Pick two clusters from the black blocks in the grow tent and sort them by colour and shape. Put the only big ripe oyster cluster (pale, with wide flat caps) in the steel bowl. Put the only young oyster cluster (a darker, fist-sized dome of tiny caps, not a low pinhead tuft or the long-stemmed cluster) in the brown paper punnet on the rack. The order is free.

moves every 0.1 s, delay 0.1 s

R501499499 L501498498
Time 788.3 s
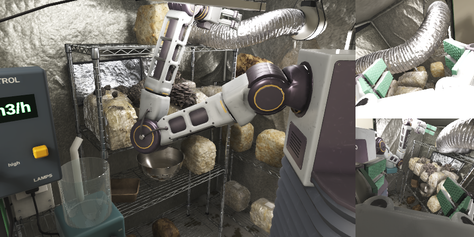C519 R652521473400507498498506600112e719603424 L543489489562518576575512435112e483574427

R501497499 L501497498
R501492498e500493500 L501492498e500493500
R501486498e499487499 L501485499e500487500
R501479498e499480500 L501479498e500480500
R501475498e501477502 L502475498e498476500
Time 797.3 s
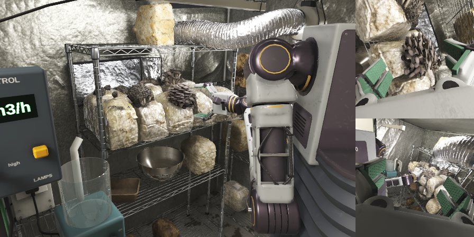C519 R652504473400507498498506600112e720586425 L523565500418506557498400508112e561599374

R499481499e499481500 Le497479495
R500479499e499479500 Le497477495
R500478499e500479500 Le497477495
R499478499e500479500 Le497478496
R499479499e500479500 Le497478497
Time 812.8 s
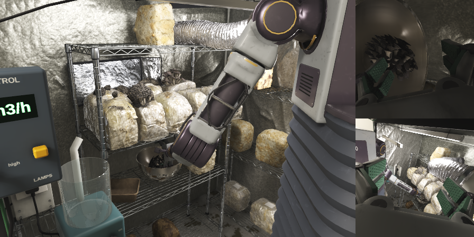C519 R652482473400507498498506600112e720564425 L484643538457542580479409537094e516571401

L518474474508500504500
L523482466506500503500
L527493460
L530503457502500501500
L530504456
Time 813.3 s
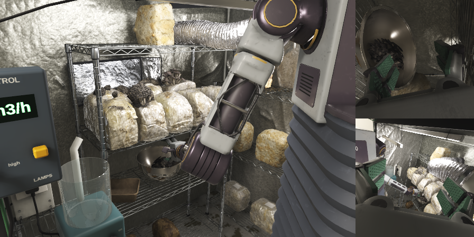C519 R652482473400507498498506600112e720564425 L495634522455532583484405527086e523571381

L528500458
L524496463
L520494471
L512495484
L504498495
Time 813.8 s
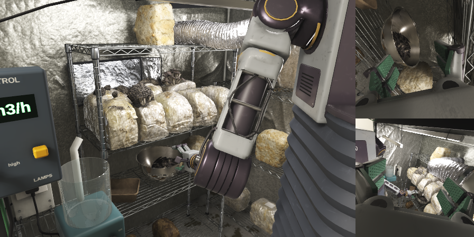C519 R652482473400507498498506600112e720564425 L507633503454531583484405527086e527567366

hold
hold
hold
hold
L500492492498500503526
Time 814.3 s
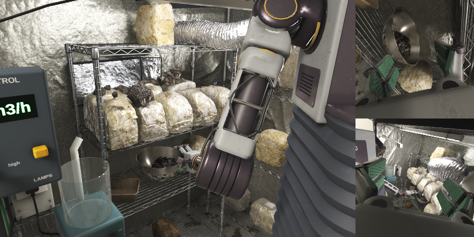C519 R652482473400507498498506600112e720564425 L508633503454531583484405527086e527567366

L500485486497499506500
L499478482495499508500
L498473481494499511500
L495467482492499513500
L492464485490499514500
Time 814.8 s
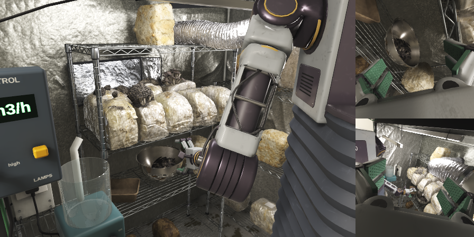C519 R652482473400507498498506600112e720564425 L507623495449531580497406535112e526562357

L489462488489499515500
L488462490489499515500
L488462491490499514500
L488461492489499514500
L489461492489499515500e481487499
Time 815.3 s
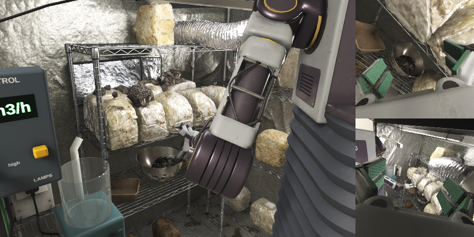C519 R652482473400507498498506600112e720564425 L501604489440532573520418553112e519554352

L488461492489499515500e481488500
L488462492489499514500e483489501
L489463493488499514500
L488462494488499514500
L487462495489499514500
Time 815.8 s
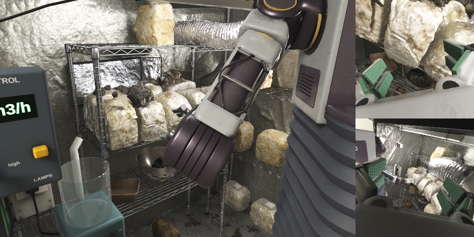C519 R652482473400507498498506600112e720564425 L495584485431531565539440570112e509547352

L487464498489499514500
L487465501488499514500
L486466505488499514500
L487468509488499513500
L488472512487500512500
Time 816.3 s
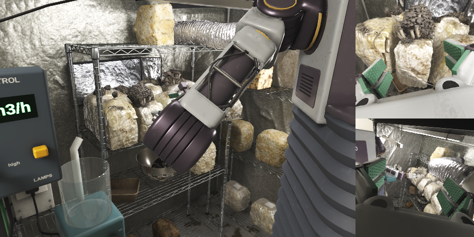C519 R652482473400507498498506600112e720564425 L487566486423526558550468581112e500544358

L490475513487500511500
L492478513489500509500e480495526
L494482511490501507500
L496487508492501505500
L498491505495500504500
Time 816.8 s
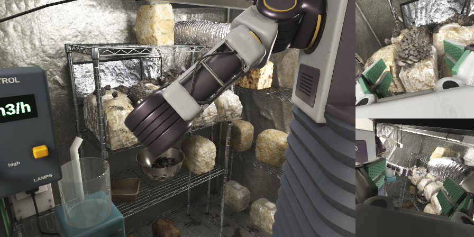C519 R652482473400507498498506600112e720564425 L483555493419525554554495584112e491541369

L500494503498500502500
hold
hold
hold
L497499500498503499500
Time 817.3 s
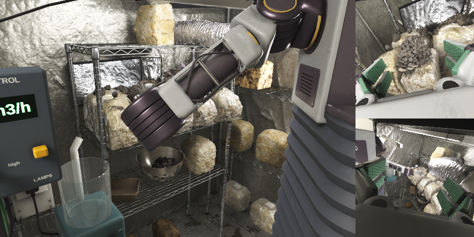C519 R652482473400507498498506600112e720564425 L482554495419525553555499584112e490541371

L493500501496505497500
L489500503495507496500
L487500504494509495500e504497486
L485500504493511494500e510502485
L485500504493511494500e510504487
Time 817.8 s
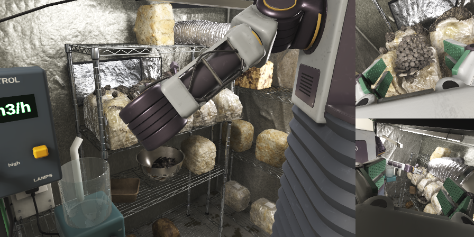C519 R652482473400507498498506600112e720564425 L476555497429537561566503575112e492539365

L485501507493510494500e507505495
L486502510494509495500e504507503
L487502513496507496500e500508509
L487503514496505497500e494503512
L490502511498504498500
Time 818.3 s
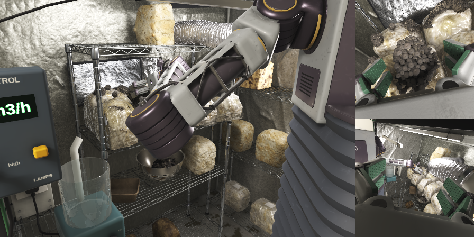C519 R652482473400507498498506600112e720564425 L468557504443549566577504564112e493542366

L493501508499502499500
L495501506
L496500505
L498499502
hold
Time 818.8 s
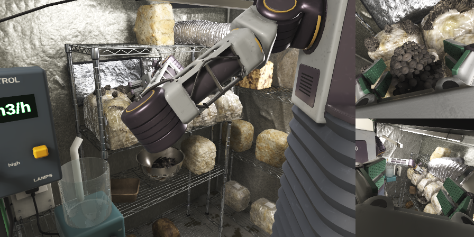C519 R652482473400507498498506600112e720564425 L465558507444550566578504562112e491541369

hold
hold
hold
L501498499500500500476
hold
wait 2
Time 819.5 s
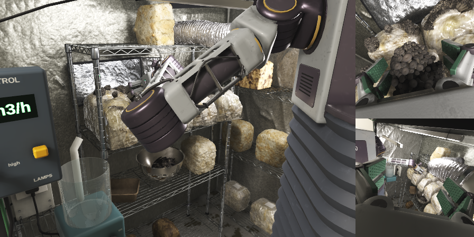C519 R652482473400507498498506600112e720564425 L464558507444550566578504563102e491541369

hold
hold
hold
L501498500501500501500
L501496500502500501500
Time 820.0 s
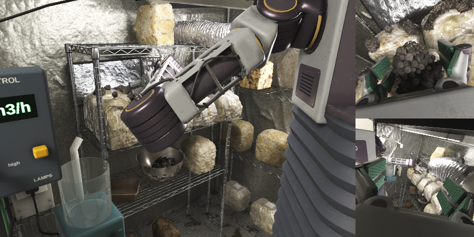C519 R652482473400507498498506600112e720564425 L465558507445550567578504562097e491541369

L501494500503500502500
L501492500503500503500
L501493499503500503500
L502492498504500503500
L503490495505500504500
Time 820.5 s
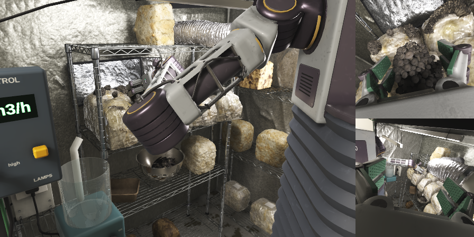C519 R652482473400507498498506600112e720564425 L465556507443545569578504562096e493542367

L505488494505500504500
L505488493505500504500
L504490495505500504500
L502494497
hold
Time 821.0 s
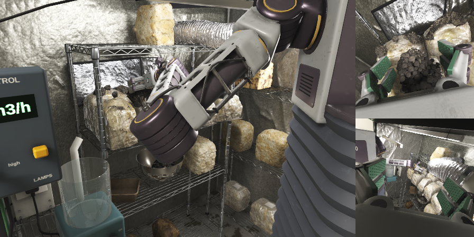C519 R652482473400507498498506600112e720564425 L466551505440535572578504562097e497544364

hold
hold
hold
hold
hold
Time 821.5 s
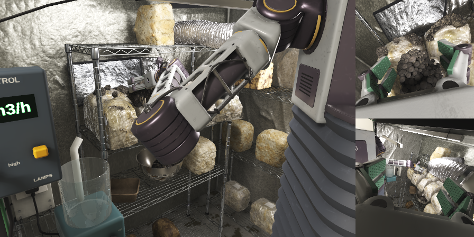C519 R652482473400507498498506600112e720564425 L466551505440535572578504562097e497544364

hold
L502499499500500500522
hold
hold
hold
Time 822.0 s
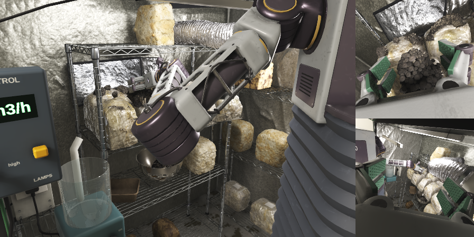C519 R652482473400507498498506600112e720564425 L466551505440535572578504563112e497545364

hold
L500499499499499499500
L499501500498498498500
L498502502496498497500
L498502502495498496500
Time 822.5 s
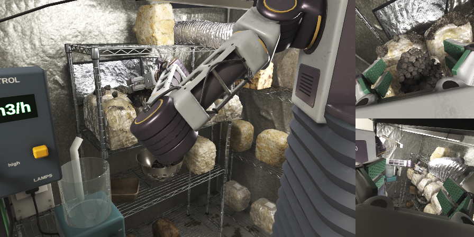C519 R652482473400507498498506600112e720564425 L466553506440539570577504564112e495544366

L498502502495498495500
L498503502495497496500
L498503501496497496500
L498504501497498496500
L499505500498499498500
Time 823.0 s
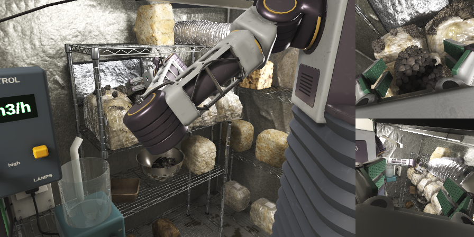C519 R652482473400507498498506600112e720564425 L464555507440549564574504567112e491543371

L500506500498499499500
L501505499
L501501499500500500500
hold
hold
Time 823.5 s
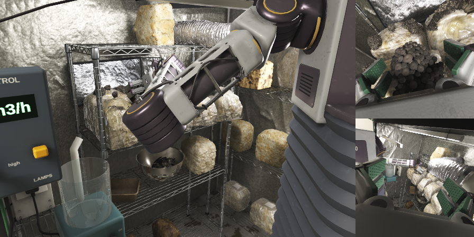C519 R652482473400507498498506600112e720564425 L464558508440550562574504568112e491543372

hold
hold
L501498499500500500476
hold
hold
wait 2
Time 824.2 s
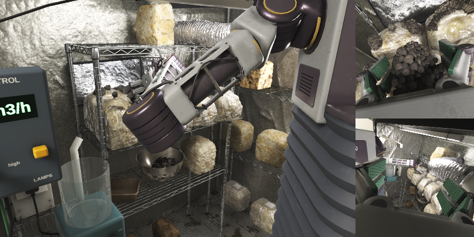C519 R652482473400507498498506600112e720564425 L464558508440550562574504568097e491543372

hold
hold
hold
L501498499501500500490
L501497499501500501500
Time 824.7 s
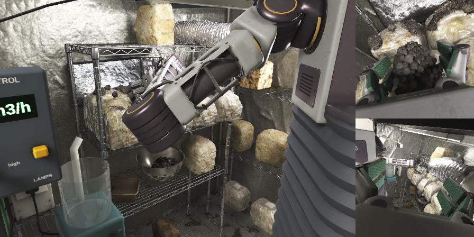C519 R652482473400507498498506600112e720564425 L464558507440550562574504567094e491543372

L501495500502500502500
L501493500503500502500
L501492500503501502500
L501492499503500503500
L502492496504500504500
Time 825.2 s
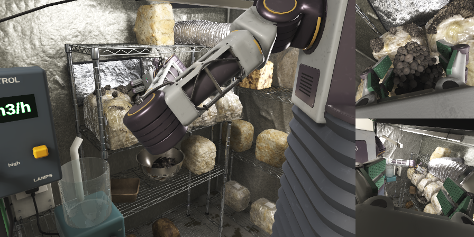C519 R652482473400507498498506600112e720564425 L464556508439546564574504567093e492543371

L503490495505500504500
L504488494505500505500
L505488494505500505500
L504491495504500504500
L503494497
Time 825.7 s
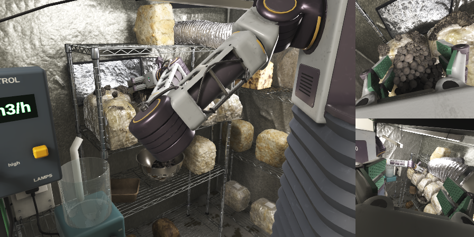C519 R652482473400507498498506600112e720564425 L466551506436535568574504568093e495545367

L501497498
hold
hold
L504497494502497501500
L509495490503494502500
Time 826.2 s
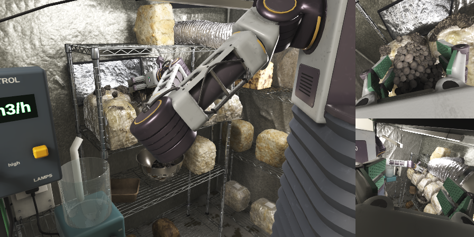C519 R652482473400507498498506600112e720564425 L466551505434534567572504569093e496546366

L513493485504491503500
L515492481505488505500
L518494476506486506500
L520495472506484507500
L524499468506483507500
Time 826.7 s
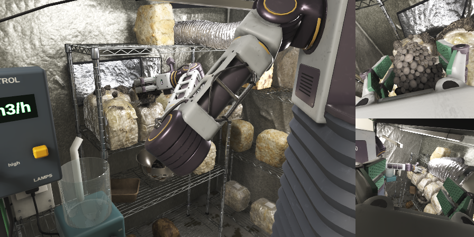C519 R652482473400507498498506600112e720564425 L474549494418522553555503584093e505554366

L526505466505483507500
L526515462504485505500
L525524461503487503500
L519533463501490500500
L513541468499493497500
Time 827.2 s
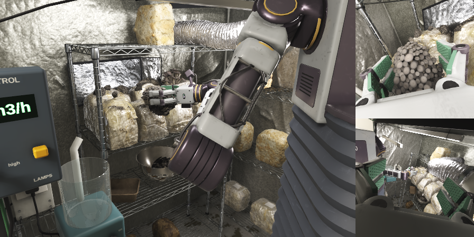C519 R652482473400507498498506600112e720564425 L487558475406513532532500595093e516558359

L507548474499495495500
L502550481498497494500
L499552487498498493500
L497553492498499492500
L496553496498499493500
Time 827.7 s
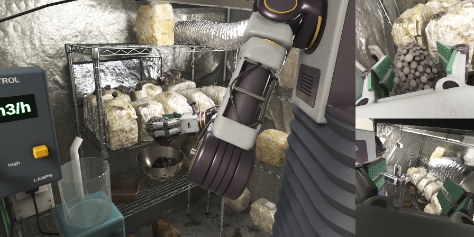C519 R652482473400507498498506600112e720564425 L488586466406524526527499596093e523558353

L495553498498499493500
L495553499498499493500
L495553501498500493500
L495552504498500493500
L494551507498500493500
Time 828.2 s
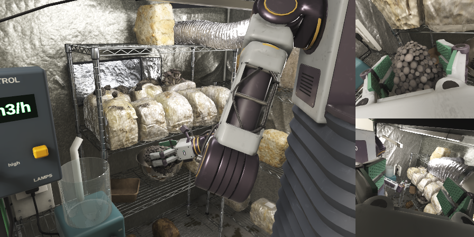C519 R652482473400507498498506600112e720564425 L485615467409535524525500597093e526563359

L493549510497500493500
L492547512497500493500
L493540512497500494500
L495533510497500496500
L497524508497500497500
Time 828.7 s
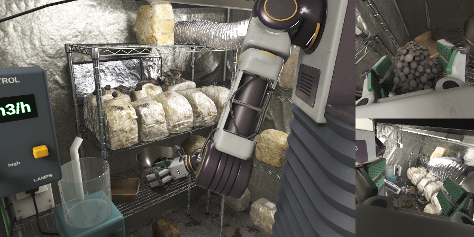C519 R652482473400507498498506600112e720564425 L481640474413545521525503597093e527570371

L498516505498500497500
L499507502
hold
hold
hold
L493500504500500502500
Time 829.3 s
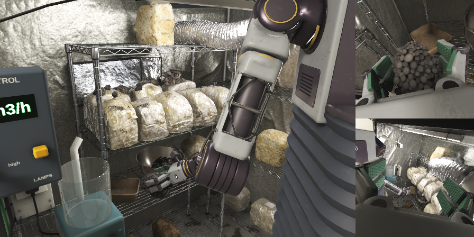C519 R652482473400507498498506600112e720564425 L480645475414547520525504597093e528571374

L485503509500500503500
L476505514501500504500
L471506518502500505500
L467507521502500506500
L466507521501500505500
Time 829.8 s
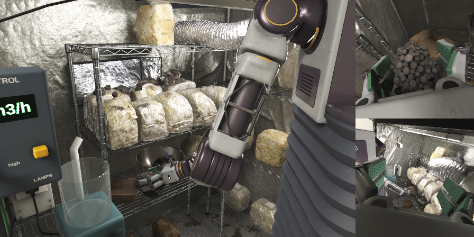C519 R652482473400507498498506600112e720564425 L469648482411541521524504597093e524573386

L466505520
L467503520
L468502519500501498500
L469502518
L471502517500500498500
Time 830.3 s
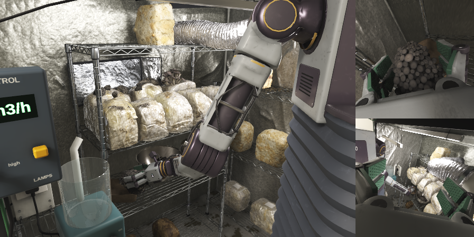C519 R652482473400507498498506600112e720564425 L450652494410538521525505597093e519573401

L475503515499500497500
L480507512499500495500
L484511509499500494500
L487512507499500494500
L489512506499500494500
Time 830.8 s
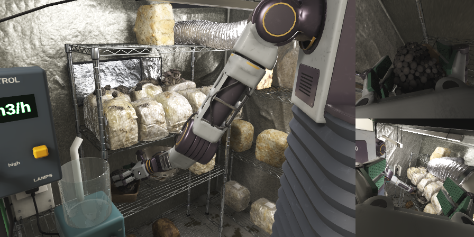C519 R652482473400507498498506600112e720564425 L438657501413545520525504597093e516571414

L493510504499500494500
L496508503499500495500
L498507501499500496500
L499506501499501497500
L500503499
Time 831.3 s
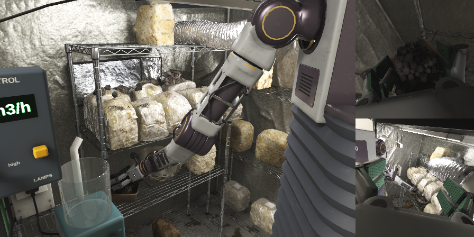C519 R652482473400507498498506600112e720564425 L434663503417553519525504597093e516569421

hold
hold
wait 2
L501498499500500500519
hold
hold
